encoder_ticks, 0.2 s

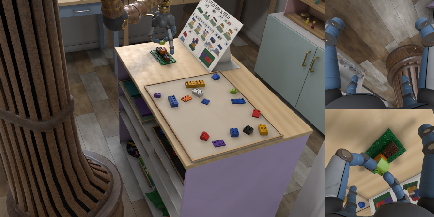R joints -29 26 35 73 -15 -95 31, 707 -173 874, -1 0 -100, 81 -58 -1, 26, tips 0 -22 162, 116 0 177, 1 23 161, -117 0 177. L joints -32 24 105 69 -26 -64 85, 429 493 640, 0 0 -100, 85 -53 0, 195, tips 0 110 179, 110 0 179, 0 -110 179, -110 0 179. Torso joints 572. Base. Camera -848 -930 1787, 71 33 -62, 46 -89 5
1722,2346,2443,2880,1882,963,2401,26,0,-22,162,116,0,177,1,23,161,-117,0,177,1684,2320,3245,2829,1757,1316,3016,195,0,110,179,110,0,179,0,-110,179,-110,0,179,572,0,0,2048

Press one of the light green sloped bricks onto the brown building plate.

1730,2374,2437,2821,1870,1001,2420,11,0,-9,151,115,0,177,-2,2,146,-117,0,177,1683,2320,3245,2830,1758,1316,3016,195,0,110,179,110,0,179,0,-110,179,-110,0,179,572,0,0,2048
